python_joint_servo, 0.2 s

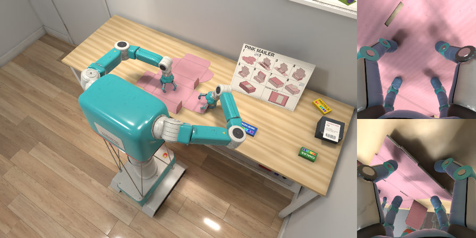R joints 47 64 -42 106 97 -74 -140, 439 -233 32, -4 50 -87, -100 -7 0, 75, tips 0 -45 123, 43 0 123, 0 44 123, -44 0 123. L joints 80 30 -74 97 -100 87 86, 429 50 15, 0 0 -100, 100 7 0, 75, tips 0 44 123, 45 0 123, 0 -44 123, -44 0 123. Torso joints 323. Base. Camera -380 -684 1322, 41 34 -84, 58 -82 -5
right.servo_j([0.813, 1.110, -0.736, 1.857, 1.693, -1.296, -2.452])
right.gripper.move(0.075)
right.move_thumb(0.000, -0.045, 0.123)
right.move_index(0.043, 0.000, 0.123)
right.move_middle(0.000, 0.044, 0.123)
right.move_ring(-0.044, 0.000, 0.123)
left.servo_j([1.401, 0.523, -1.289, 1.690, -1.749, 1.524, 1.504])
left.gripper.move(0.075)
left.move_thumb(0.000, 0.044, 0.123)
left.move_index(0.045, 0.000, 0.123)
left.move_middle(0.000, -0.044, 0.123)
left.move_ring(-0.044, 0.000, 0.123)
torso.move(0.323)
base.move(0.000, 0.000, 0.000)

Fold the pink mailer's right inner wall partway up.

right.servo_j([0.816, 1.077, -0.737, 1.856, 1.694, -1.281, -2.434])
right.gripper.move(0.076)
right.move_thumb(0.000, -0.044, 0.123)
right.move_index(0.045, 0.000, 0.123)
right.move_middle(0.000, 0.045, 0.123)
right.move_ring(-0.045, 0.000, 0.123)
left.servo_j([1.384, 0.522, -1.304, 1.688, -1.769, 1.506, 1.503])
left.gripper.move(0.074)
left.move_thumb(0.000, 0.045, 0.124)
left.move_index(0.038, 0.000, 0.124)
left.move_middle(0.000, -0.044, 0.124)
left.move_ring(-0.041, 0.000, 0.124)
